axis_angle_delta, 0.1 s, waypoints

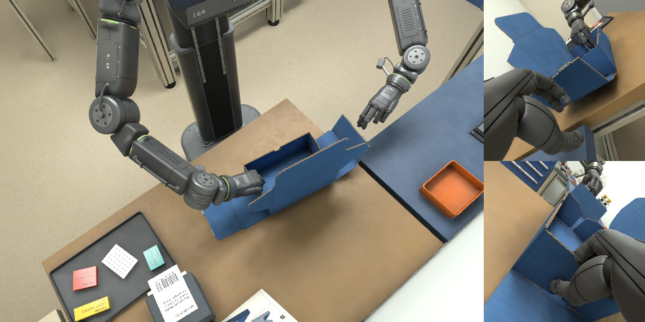R 521 -117 34, 1 26 -96, 2 96 26, 0, tips 14 32 104, 19 43 106, 5 43 105, -9 36 47, -18 35 42. L 508 252 70, 15 -40 -90, -32 85 -43, 35, tips 13 -18 104, 20 -66 105, 5 -65 104, -8 -34 55, -18 -33 49. Base. Camera 893 -281 938, -45 17 -88, 45 89 -6

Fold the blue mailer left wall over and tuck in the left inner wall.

right position: -0.1 -0.1 -0.4; rotation: 0.95 0.25 0.18 1.1; thumb: -0.1 1.7 -0.7; index: -0.2 -1.0 -0.4; middle: -0.1 -0.9 -0.5; ring: 0.0 0.0 0.0; little: 0.1 -0.1 0.1
left position: 0.3 -2.2 -3.2; rotation: 0.98 0.19 -0.01 3.9; gripper: 4.1; thumb: 0.0 0.5 0.1; index: 0.0 0.0 0.1; middle: 0.0 -0.2 0.1; ring: 0.0 0.1 0.0; little: 0.0 0.0 0.0
base: 0.0 0.0 0.0
